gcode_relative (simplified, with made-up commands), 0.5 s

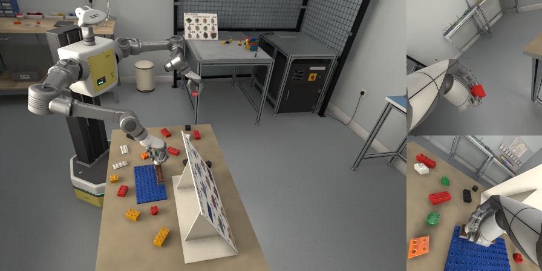R 712 -395 66, -1 0 -100, 93 36 -1, 23, tips 15 30 134, 26 69 136, 7 71 135, -11 47 60. L 625 253 98, 0 0 -100, -92 -39 0, 25, tips 15 -29 134, 26 -70 135, 7 -70 135, -11 -47 60. Base. Camera 1192 -1178 884, -26 76 -59, 93 37 7

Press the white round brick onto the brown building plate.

T1 G91 G1 X-0.4 Y0.8 Z-7.6 A-0.5 B-0.3 C0.0 S8.5
T2 G91 G1 X0.0 Y0.0 Z0.0 A0.0 B0.0 C0.0 S9.9
